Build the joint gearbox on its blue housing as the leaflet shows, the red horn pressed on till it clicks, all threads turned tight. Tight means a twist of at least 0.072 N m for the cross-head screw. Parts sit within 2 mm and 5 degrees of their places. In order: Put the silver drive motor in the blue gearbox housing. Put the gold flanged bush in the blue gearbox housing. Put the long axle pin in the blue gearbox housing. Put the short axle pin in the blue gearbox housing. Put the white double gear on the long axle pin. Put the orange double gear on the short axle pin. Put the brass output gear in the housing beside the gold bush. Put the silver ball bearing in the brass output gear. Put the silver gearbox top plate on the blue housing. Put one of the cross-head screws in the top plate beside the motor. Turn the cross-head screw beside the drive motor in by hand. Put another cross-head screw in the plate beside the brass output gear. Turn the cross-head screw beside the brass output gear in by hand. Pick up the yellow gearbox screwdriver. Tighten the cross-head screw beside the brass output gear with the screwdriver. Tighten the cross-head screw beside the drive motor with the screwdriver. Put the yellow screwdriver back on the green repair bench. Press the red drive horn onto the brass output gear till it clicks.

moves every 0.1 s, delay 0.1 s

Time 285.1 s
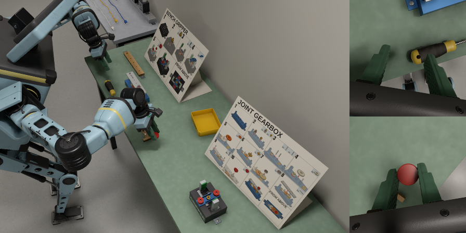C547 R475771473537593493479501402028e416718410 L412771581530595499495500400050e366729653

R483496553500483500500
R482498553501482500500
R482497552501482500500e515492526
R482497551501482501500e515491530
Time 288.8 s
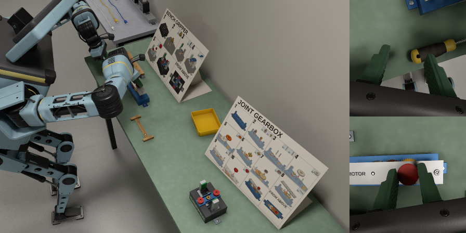C547 R452774553530592525562502421028e436715463 L411771581531595499495500400050e366729653

R500501500
R500498500
R499496500
hold
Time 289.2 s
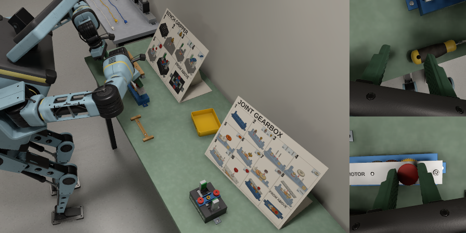C547 R452774553529592525561502421028e436715463 L412771581530595499495500400050e366729653

hold
R499500501
R499503501
hold
hold
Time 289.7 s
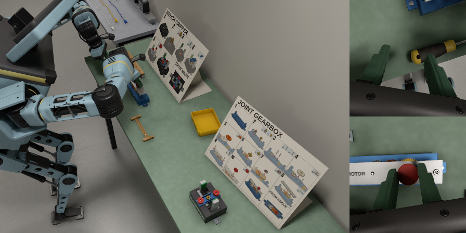C547 R452774553529592524561501421028e436715463 L412771581531595499495500400050e366729653

hold
R499501500501500501510
R500501500501500501509
R500500500
R500500500
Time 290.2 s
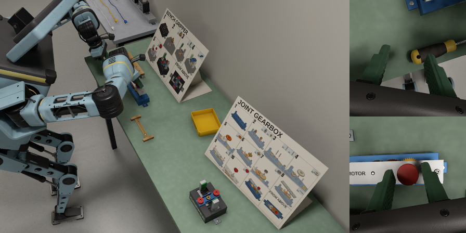C547 R452774553529592525561502421038e436715463 L412771581530595499495500400050e366729653

hold
hold
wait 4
R500488500e498490500
R500474499500500500540
